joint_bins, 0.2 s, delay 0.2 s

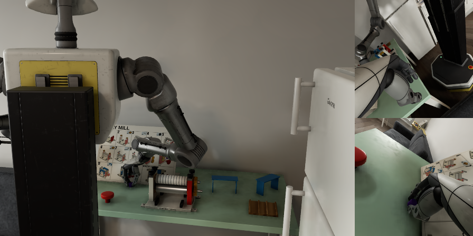R joints 24 30 -44 89 53 -51 -26, 587 -133 19, 0 0 -100, 46 89 0, 9, tips 17 39 132, 26 64 135, 4 64 134, -11 44 68. L joints 14 59 -35 120 89 -74 -68, 402 268 132, 0 0 -100, 34 94 0, 36, tips 14 -25 134, 26 -77 136, 6 -77 135, -11 -43 71. Torso joints 923. Base. Camera -1052 -299 707, 98 -3 -21, -3 -100 1

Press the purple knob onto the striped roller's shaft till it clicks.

128 129 129 132 128 126 131 0 128 129 128 128 128 128 128 127 127 128 129 126 128 128 128 128 128 128 128 88 128 128 128 128 128 128 128 128 128 128 128 128 128 128 128 128
